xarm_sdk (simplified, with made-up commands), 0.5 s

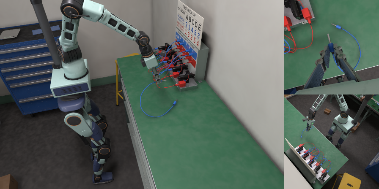R 498 -191 1034, 29 -3 -96, -5 -100 1, 13. Base. Camera 203 -1167 1772, 15 75 -64, 97 -24 -6
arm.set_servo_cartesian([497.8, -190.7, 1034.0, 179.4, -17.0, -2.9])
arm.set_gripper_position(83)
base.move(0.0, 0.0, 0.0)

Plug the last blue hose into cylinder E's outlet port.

arm.set_servo_cartesian([578.3, -90.3, 983.2, 179.8, -17.7, -0.2])
arm.set_gripper_position(0)
